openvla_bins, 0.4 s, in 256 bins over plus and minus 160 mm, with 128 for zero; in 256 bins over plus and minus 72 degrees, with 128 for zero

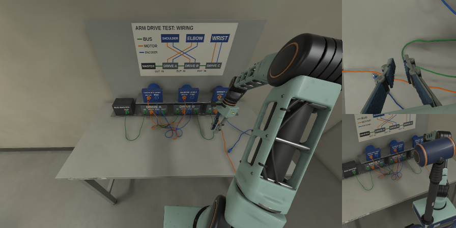R 264 88 723, -18 79 58, -34 -60 72, 22. Base. Camera 664, 0 -74 -67

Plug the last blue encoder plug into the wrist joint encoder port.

111 170 125 127 98 111 40 128 128 128
